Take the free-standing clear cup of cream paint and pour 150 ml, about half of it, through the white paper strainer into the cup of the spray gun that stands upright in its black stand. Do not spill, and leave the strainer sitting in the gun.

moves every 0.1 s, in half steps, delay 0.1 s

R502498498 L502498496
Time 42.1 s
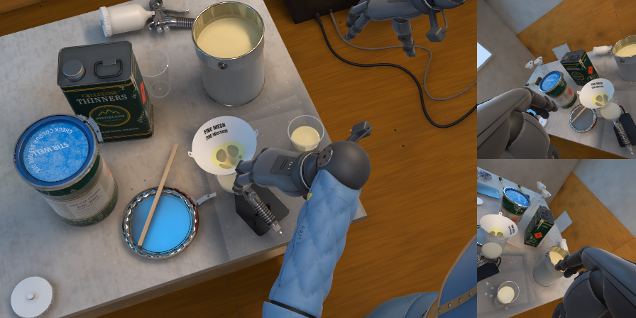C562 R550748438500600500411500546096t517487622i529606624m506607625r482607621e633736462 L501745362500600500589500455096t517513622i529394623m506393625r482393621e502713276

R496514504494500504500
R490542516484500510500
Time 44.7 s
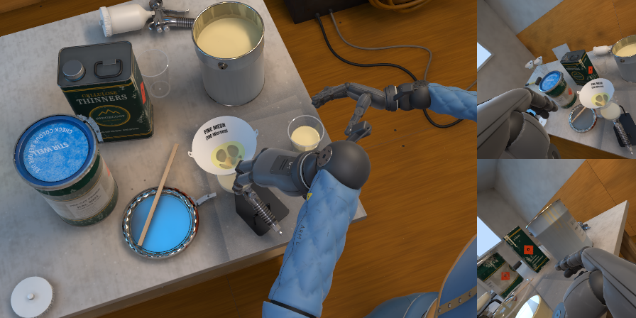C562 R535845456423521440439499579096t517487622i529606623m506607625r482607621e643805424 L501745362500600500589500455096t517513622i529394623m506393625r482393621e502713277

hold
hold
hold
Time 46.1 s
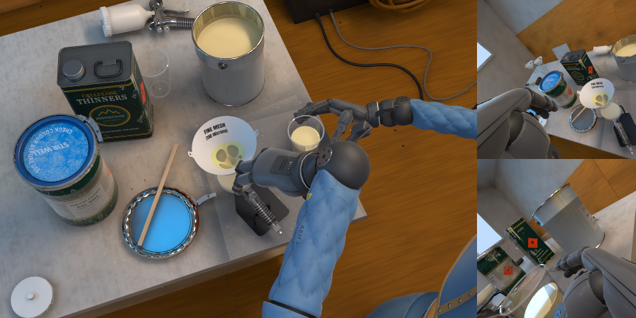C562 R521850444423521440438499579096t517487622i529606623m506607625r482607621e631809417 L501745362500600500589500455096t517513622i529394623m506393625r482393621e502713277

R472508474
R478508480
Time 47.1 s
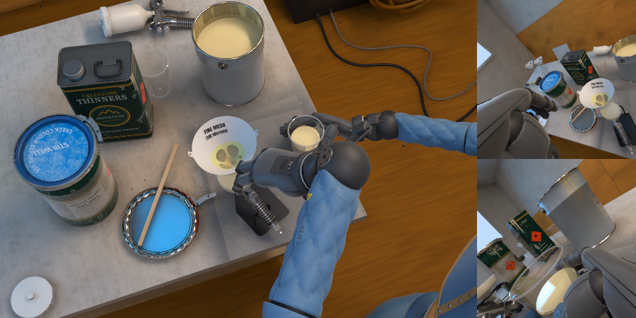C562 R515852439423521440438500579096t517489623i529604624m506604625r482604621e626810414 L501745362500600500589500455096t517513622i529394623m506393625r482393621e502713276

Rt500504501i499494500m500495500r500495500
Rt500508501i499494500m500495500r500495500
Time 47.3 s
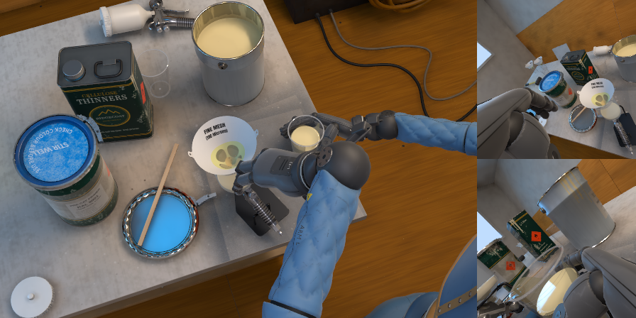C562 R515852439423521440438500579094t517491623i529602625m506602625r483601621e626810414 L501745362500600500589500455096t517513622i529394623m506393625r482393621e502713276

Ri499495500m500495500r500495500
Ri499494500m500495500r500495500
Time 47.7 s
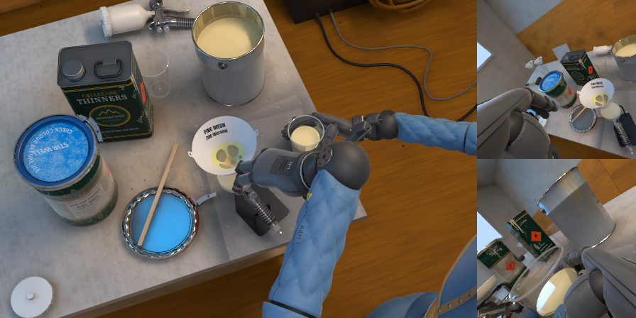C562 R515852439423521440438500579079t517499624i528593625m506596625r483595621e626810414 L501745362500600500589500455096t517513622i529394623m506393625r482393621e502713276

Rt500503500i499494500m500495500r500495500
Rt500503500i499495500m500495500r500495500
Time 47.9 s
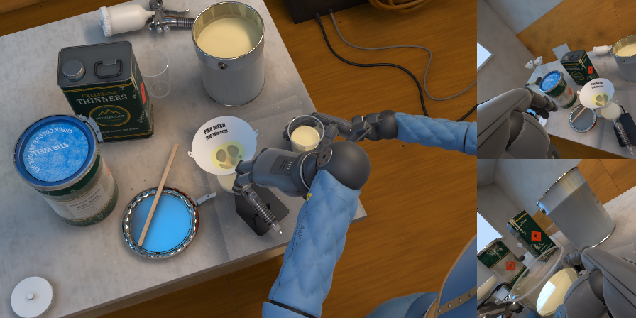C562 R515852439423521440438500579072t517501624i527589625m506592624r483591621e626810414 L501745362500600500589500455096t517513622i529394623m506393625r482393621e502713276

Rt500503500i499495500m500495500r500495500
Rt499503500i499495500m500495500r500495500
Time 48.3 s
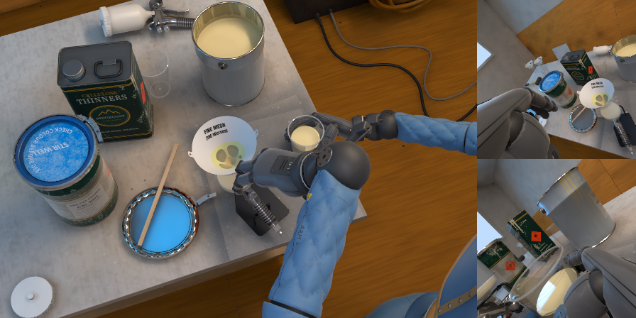C562 R515852439423521440438500579064t517504624i527584625m506586625r484586621e626810414 L501745362500600500589500455096t517513622i529394623m506393625r482393621e502713276

Ri500501500m500495500r500495500
Rm500495500r500495500
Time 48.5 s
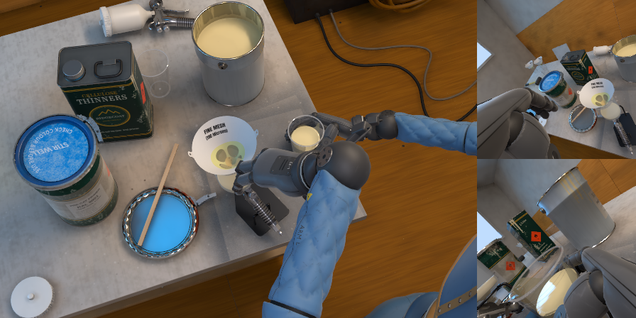C562 R515852439423521440438500579065t517502624i527585625m506582625r484582621e626810414 L501745362500600500589500455096t517513622i529394623m506393625r482393621e502713276

Rt500499500i500501500m500495500r500500499
Rt500499500m500495500r500501500
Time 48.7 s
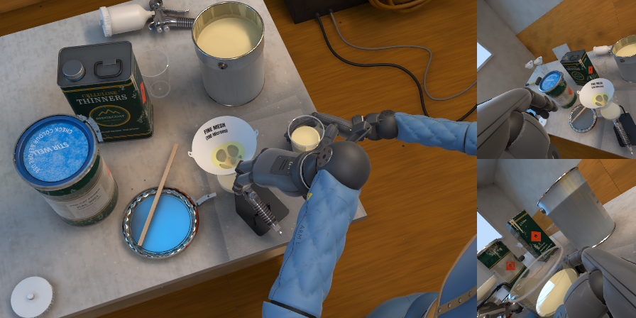C562 R515852439423521440438500579065t517501624i527585625m506580625r484581621e626810414 L501745362500600500589500455096t517513622i529394623m506393625r482393621e502713277

Rt500503500i500498500m500500499r500499500
Rt500512501i499493500m500499500
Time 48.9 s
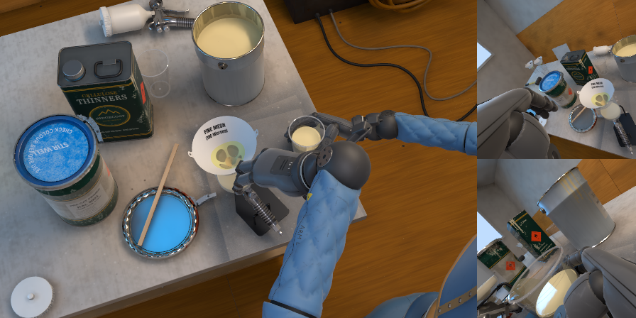C562 R515852439423521440438500579066t517500624i527586625m506579625r484582621e626810414 L501745362500600500589500455096t517513622i529394623m506393625r482393621e502713276

Rt501520500i499489499m500497499r500498500
Rt501519500i499490499m500494499r500497500
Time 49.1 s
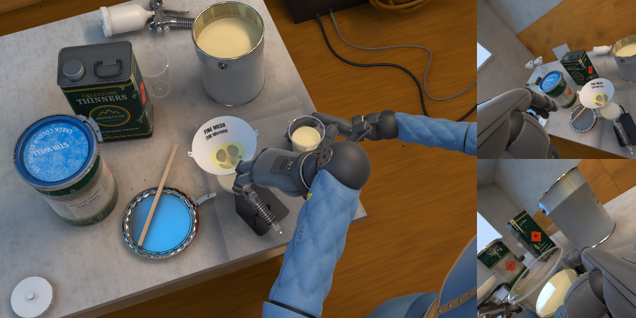C562 R515852439423521440438500579060t517504624i527582625m506580625r484581621e626810414 L501745362500600500589500455096t517513622i529394623m506393625r482393621e502713276

Rt501518499i499489499m500490498r500496500
Ri499489499m500489498r500495500
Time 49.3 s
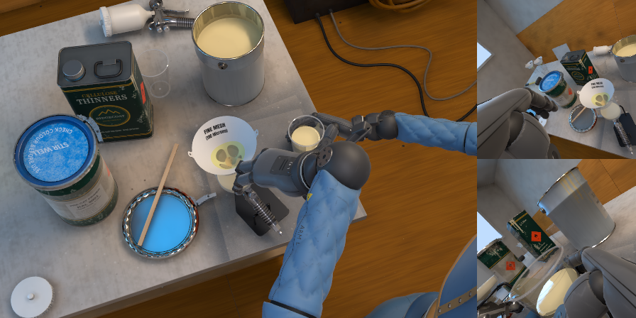C562 R515852439423521440438500579054t517509624i527580624m506579624r484581621e626810414 L501745362500600500589500455096t517513622i529394623m506393625r482393621e502713276

Rt500515499i499489499m500490498r500495499
Rr500495499
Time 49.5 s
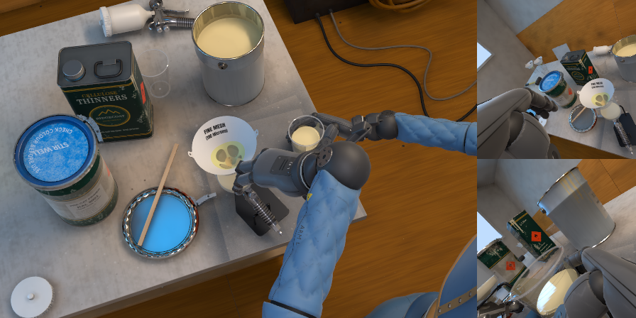C562 R515852439423521440438500579052t517509624i526578624m506577624r485579621e626810414 L501745362500600500589500455096t517513622i529394623m506393625r482393621e502713276

hold
hold
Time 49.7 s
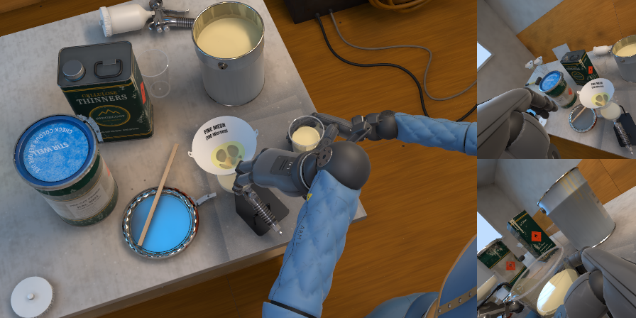C562 R515852439423521440438500579051t517509624i526578624m506577624r485578621e626810414 L501745362500600500589500455096t517513622i529394623m506393625r482393621e502713276

R504498500
R504498502
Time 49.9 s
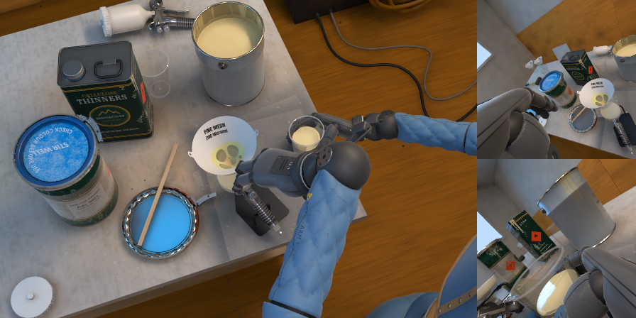C562 R515852439423521440438500579051t517509623i526578624m506577624r485578621e626810414 L501745362500600500589500455096t517513622i529394623m506393625r482393621e502713276

hold
hold
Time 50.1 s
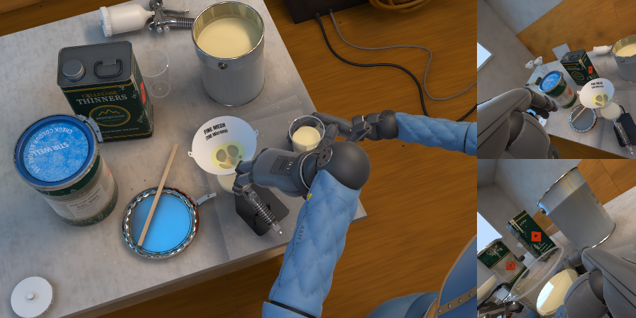C562 R515852439423521440438500579051t517509623i526578624m506577624r485578621e626810414 L501745362500600500589500455096t517513622i529394623m506393625r482393621e502713276

hold
R500476500e514494516
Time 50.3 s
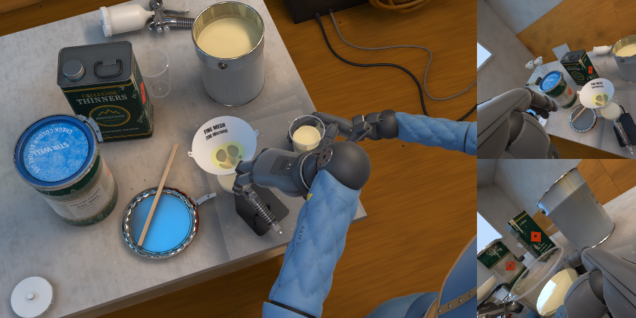C562 R515852439423521440438500579051t517509623i526578624m506577624r485578621e626810414 L501745362500600500589500455096t517513622i529394623m506393625r482393621e502713277

R498450500
R492422500
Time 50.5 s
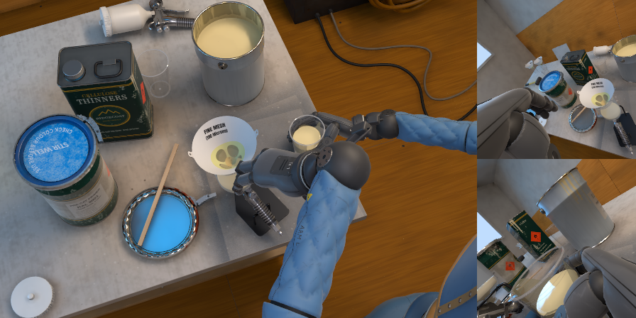C562 R515849440423521440439500579051t517509623i526578624m506577624r485578621e629809417 L500745362500600500589500455096t517513622i529394623m506393625r482393621e502713277

R486408502
R470398510
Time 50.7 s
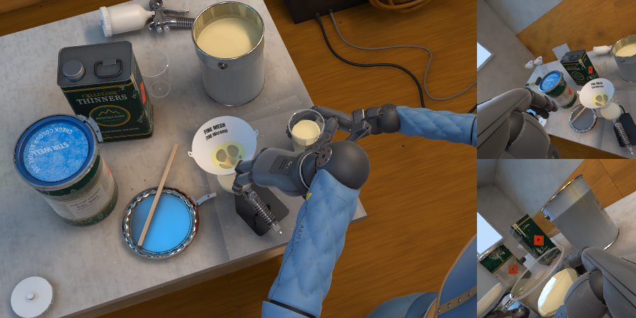C562 R514841440423521440439500579051t517509623i526578624m506577624r485578621e633807422 L501745362500600500589500455096t517513622i529394623m506393625r482393621e502713276

R458398516
R450402520
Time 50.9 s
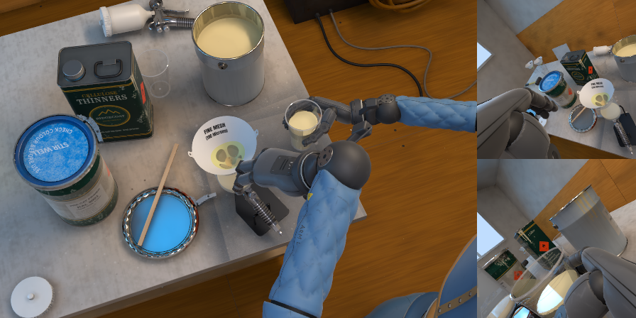C562 R510830442423521440439500579051t517509623i526578624m506577624r485578621e632801430 L501745362500600500589500455096t517513622i529394623m506393625r482393621e502713276

R448404521502498500500
R444404519504498500500
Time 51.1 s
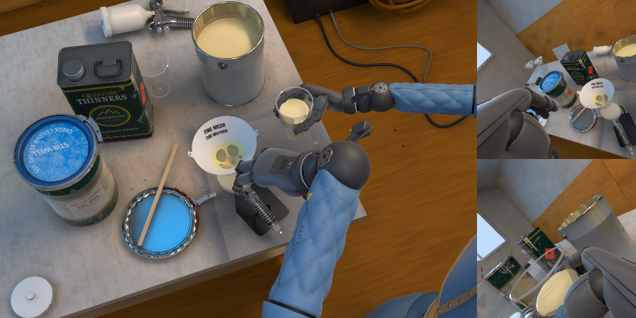C562 R504820444423520440438500579051t517509623i526578624m506577624r485578621e628795437 L501745362500600500589500455096t517513622i529394623m506393625r482393621e502713276

R440406515508500500500
R434410509516500502500
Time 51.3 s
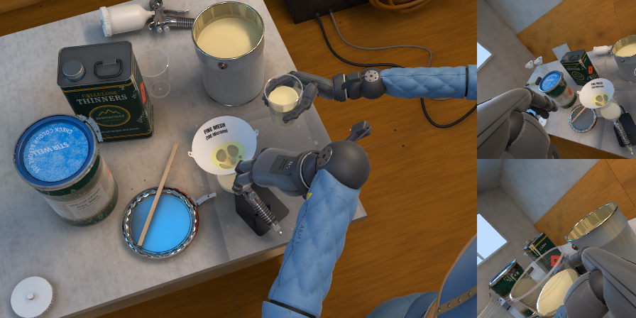C562 R498811446423522439438499578051t517509623i526578624m506577624r485578621e623786444 L501745362500600500589500455096t517513622i529394623m506393625r482393621e502713276

R430414505524498502500
R428420499532498502500
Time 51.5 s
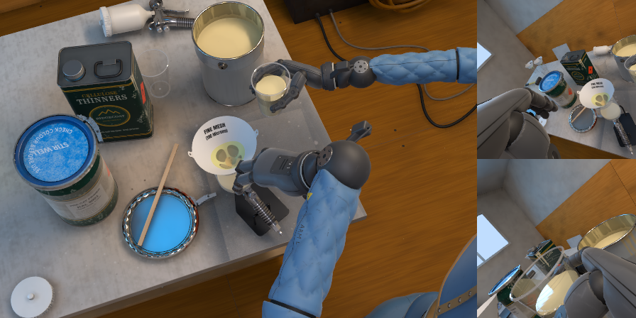C562 R490802447423525441438493578051t517509623i526578624m506577624r485578621e616778448 L501745362500600500589500455096t517513622i529394623m506393625r482393621e502713276

R430424495538500504500
R434434489536500504500
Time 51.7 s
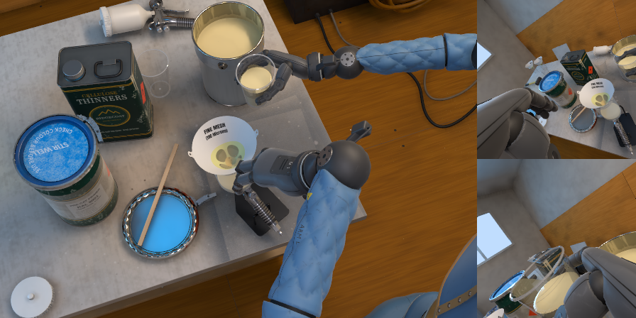C562 R482794447424532444437483576051t517509623i526578624m506577624r485578621e608770449 L501745362500600500589500455096t517513622i529394623m506393625r482393621e502713276

R438444489532500502500e432446491
R448454489528502502500i500493499e440460487
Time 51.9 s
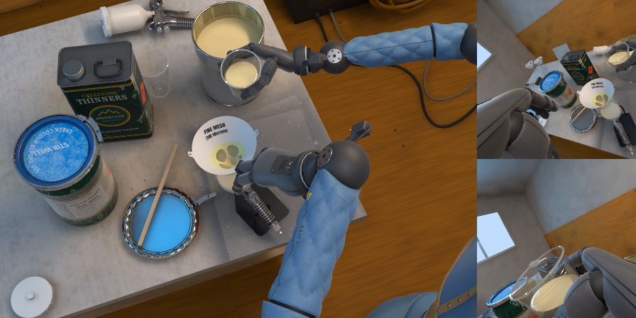C562 R475789446423538448437472573051t517509623i526578624m506577624r485578621e601764449 L501745362500600500589500455096t517513622i529394623m506393625r482393621e502713276

R458464488522502502500
R478478492512500500500
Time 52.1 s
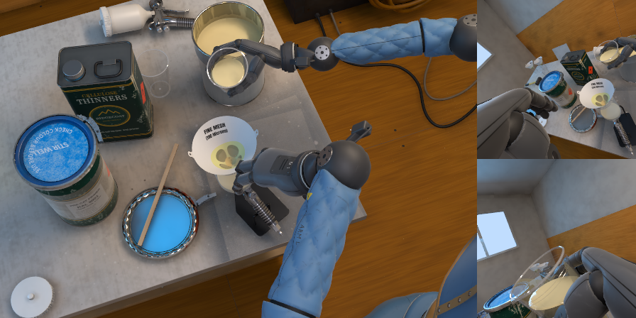C562 R469785446423542453438465570051t517509623i526577624m506577624r485578621e597761448 L501745362500600500589500455096t517513622i529394623m506393625r482393621e502713276

R494488496
R504496498502500500500t501520498i499488498m500490498r500498500
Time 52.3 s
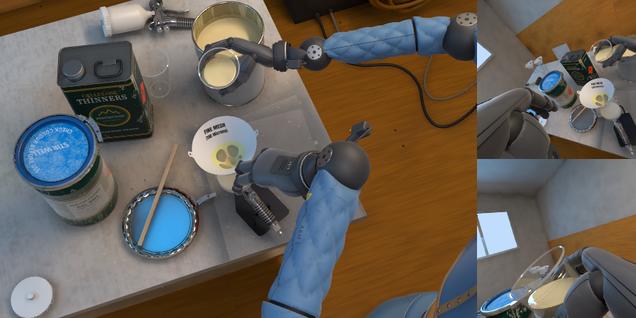C562 R467783445423544454438463569051t517509623i526578624m506577624r485578621e595760447 L501745362500600500589500455096t517513622i529394623m506393625r482393621e502713276

hold
hold
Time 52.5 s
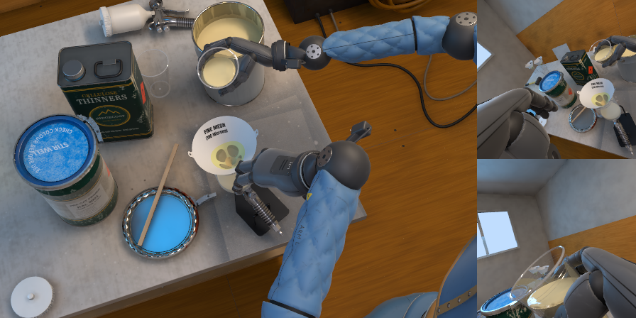C562 R467783445423544454438462569050t517510623i526577624m506576625r485579621e595760447 L501745362500600500589500455096t517513622i529394623m506393625r482393621e502713276

R502494496
hold
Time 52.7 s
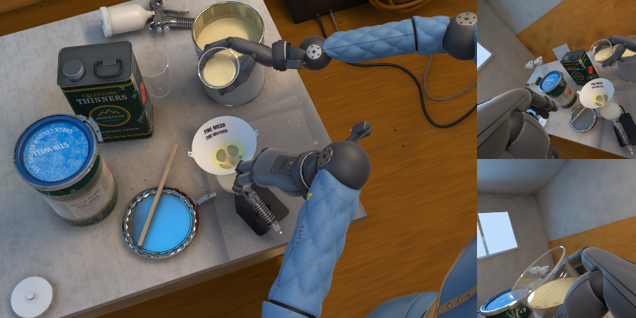C562 R467783445423544454438462569049t516510623i526577624m506576625r485579621e595760447 L501745362500600500589500455096t517513622i529394623m506393625r482393621e502713276

hold
hold
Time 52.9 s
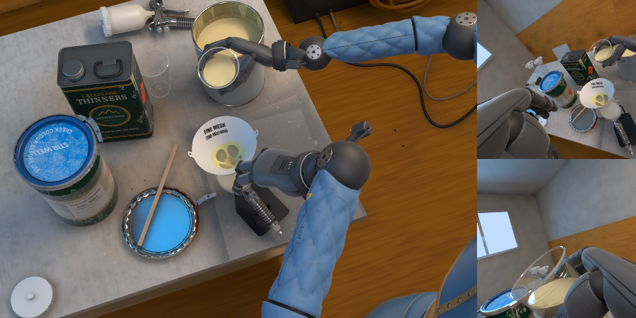C562 R467783445423544454438462569049t516511623i526577624m506576625r485579621e595760447 L501745362500600500589500455096t517513622i529394623m506393625r482393621e502713276

hold
hold
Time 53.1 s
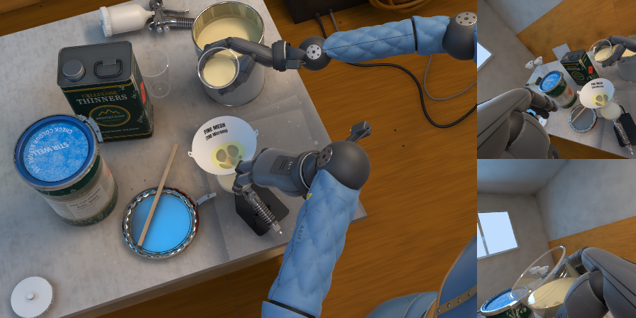C562 R467783445423544454438462569049t516511623i526577624m506576625r485579621e595760447 L501745362500600500589500455096t517513622i529394623m506393625r482393621e502713276

hold
hold
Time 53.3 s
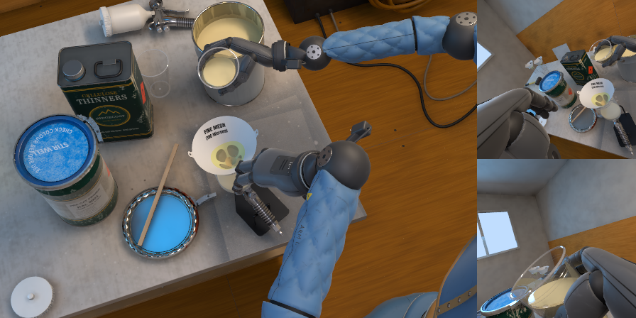C562 R467783445423544454438462569049t516511623i526577624m506576625r485579621e595760447 L501745362500600500589500455096t517513622i529394623m506393625r482393621e502713276

hold
hold
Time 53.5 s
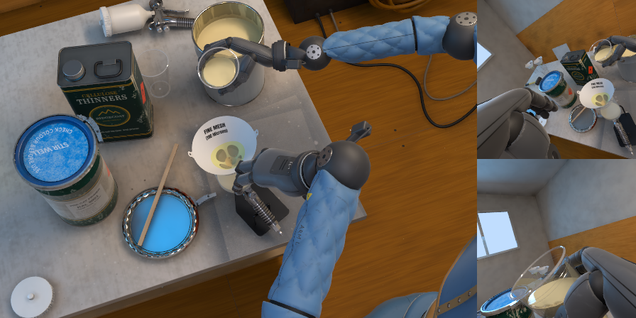C562 R467783445423544454438462569049t516511623i526577624m506576625r485579621e595760447 L501745362500600500589500455096t517513622i529394623m506393625r482393621e502713276

R504492480508500500500
R504488462516502500500
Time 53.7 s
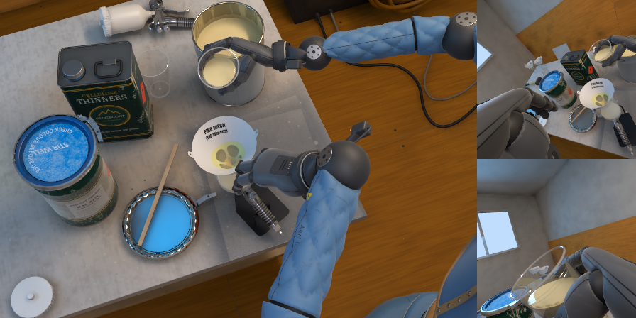C562 R467783445423544454438462569049t516511623i526577624m506576625r485579621e595759448 L501745362500600500589500455096t517513622i529394623m506393625r482393621e502713276

R503482446522502498500
R505482440526502498500
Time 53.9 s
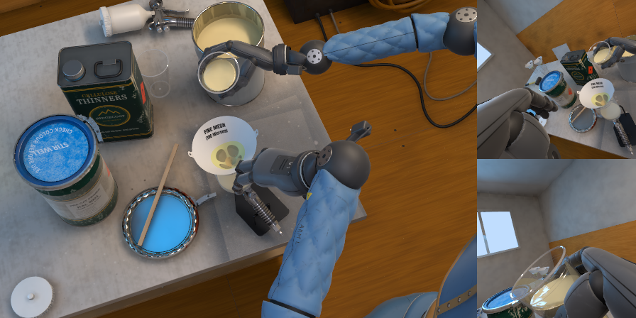C562 R467782440422547458438457566049t516511623i526577624m506576625r485579621e594752449 L501745362500600500589500455096t517513622i529394623m506393625r482393621e502713276

R506486450528502498500
R506490466526502498500
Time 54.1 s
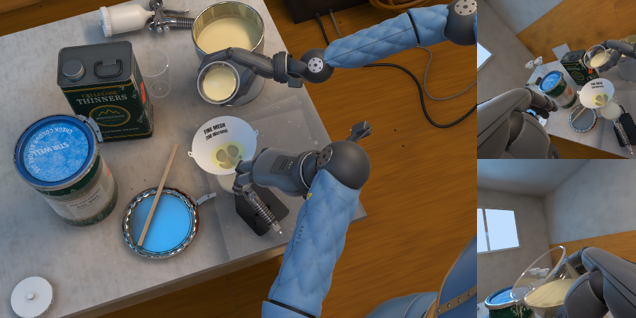C562 R468781434422552464439451562049t516511623i526577624m506576625r485579621e593747449 L501745362500600500589500455096t517513622i529394623m506393625r482393621e502713276

R504492484524502500500
R502496494520500500500
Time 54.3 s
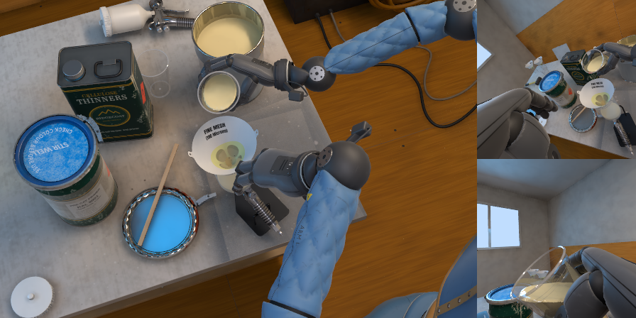C562 R468781432422556471439445557049t516510623i526577624m506576625r485579621e592744448 L501745362500600500589500455096t517513622i529394623m506393625r482393621e502713276

R502496498516498500500
R502492498514498502500
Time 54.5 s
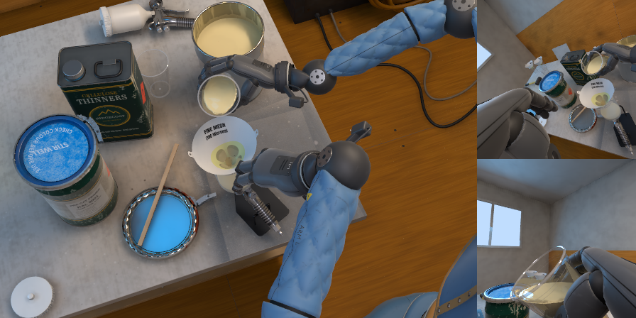C562 R468781432422557473439442554049t516510623i526577624m506576625r485579621e591743448 L501745362500600500589500455096t517513622i529394623m506393625r482393621e502713276

R502490496514500502500
R504490496514500502500
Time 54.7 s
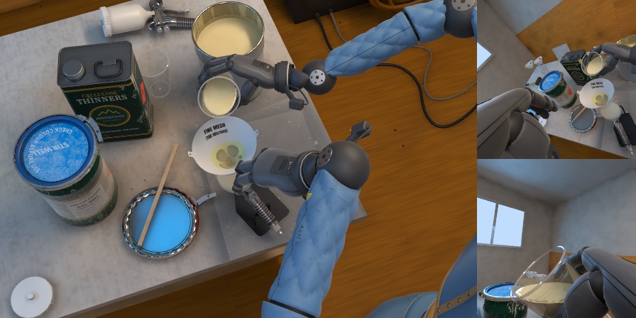C562 R468781432422558476439439551049t516510623i526577624m506576625r485579621e591743448 L501745362500600500589500455096t517513622i529394623m506393625r482393621e502713276

R504492496514500500500
R504492498514500500500
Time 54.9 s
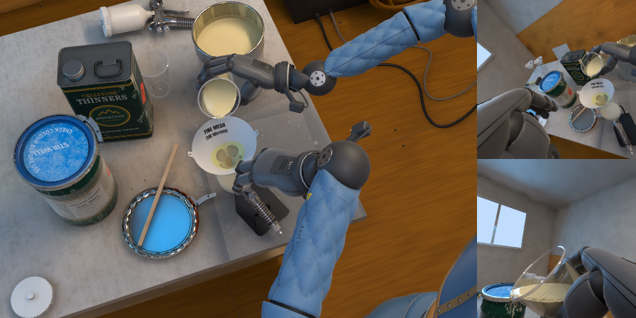C562 R468780432422559479439436547049t516510623i526577624m506576625r485579621e591742448 L501745362500600500589500455096t517513622i529394623m506393625r482393621e502713276

R502490496514500502500
R502492496514500502500
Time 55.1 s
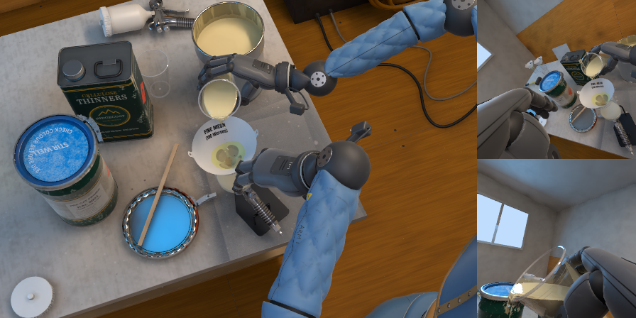C562 R468780432422559482440434544049t516510623i526577624m506576625r485579621e591741448 L501745362500600500589500455096t517513622i529394623m506393625r482393621e502713276

R502492496512500500500
R502492496512500500500
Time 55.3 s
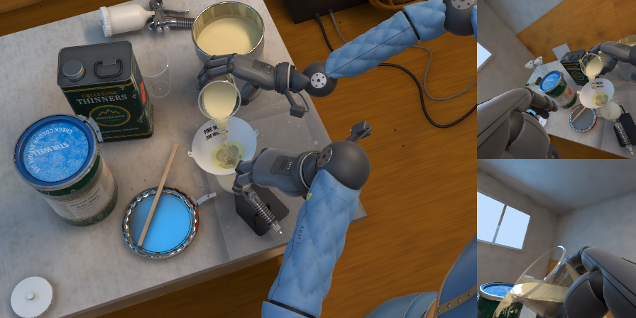C562 R468780432421560485440431541049t516510623i526577624m506576625r485579621e590741448 L501745362500600500589500455096t517513622i529394623m506393625r482393621e502713276

R502492496512500500500
R504494494512500500500
